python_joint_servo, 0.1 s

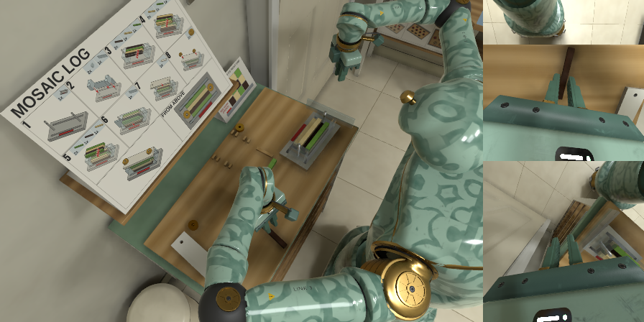R joints 115 70 -90 119 -123 120 -38, 446 -331 142, 0 -1 -100, -72 70 -1, 16. L joints 125 44 -117 123 -101 93 -150, 398 193 71, -20 5 -98, 24 97 0, 16. Torso joints 210. Base. Camera 248 451 972, 32 -38 -87, -84 -54 -7
right.servo_j([2.008, 1.230, -1.575, 2.081, -2.155, 2.102, -0.658])
right.gripper.move(0.016)
left.servo_j([2.186, 0.768, -2.045, 2.151, -1.759, 1.624, -2.613])
left.gripper.move(0.016)
torso.move(0.210)
base.move(0.000, 0.000, 0.000)

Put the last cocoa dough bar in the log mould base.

left.servo_j([2.154, 0.774, -2.062, 2.150, -1.786, 1.595, -2.597])
left.gripper.move(0.019)
